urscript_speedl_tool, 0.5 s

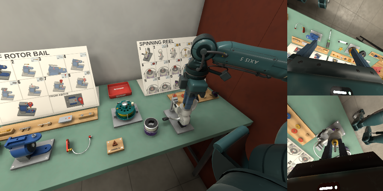R 165 312 347, 0 100 0, -3 0 -100, 20. L -489 87 43, 0 100 0, -88 0 -48, 110. Base. Head -29 38. Camera 441, 0 62 79, 100 0 0

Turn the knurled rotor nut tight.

speedl(in_tool([0.000, 0.000, 0.000, 0.00, 0.00, 0.07]), a=5) # right
rq_move(173) # right
speedl(in_tool([0.000, 0.000, 0.000, 0.00, 0.00, 0.00]), a=5) # left
rq_move(0) # left
set_base([0.000, 0.000, 0.000])
set_head([0.00, 0.00])
